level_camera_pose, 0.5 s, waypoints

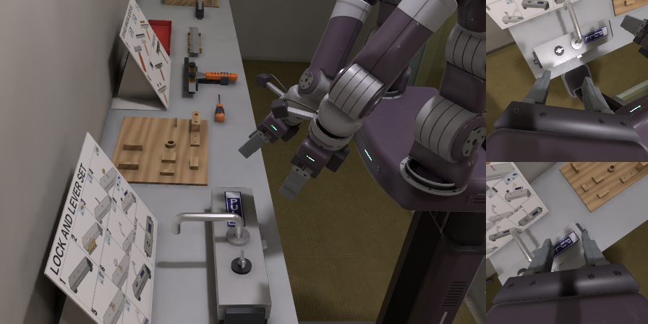R 72 629 1003, -54 81 22, 37 0 93, 54. L 141 534 744, -23 93 27, 47 -14 87, 60. Base. Camera 879, 5 56 83, 100 -8 0
R518657501446581522537500593054 L535633436477593527547486587060 B500500500

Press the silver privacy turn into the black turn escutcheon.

R518657501446582522537500593054 L525641428470592524540489591020
